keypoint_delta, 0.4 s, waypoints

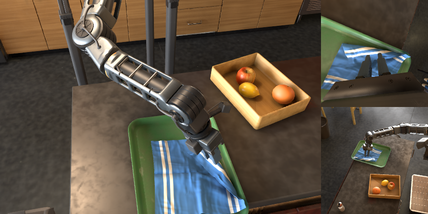R 148 680 461, 39 92 0, 63 -26 -74, 21. Camera 750, 0 72 69, 100 0 0

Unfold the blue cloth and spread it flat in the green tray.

R453516522561469519536475503
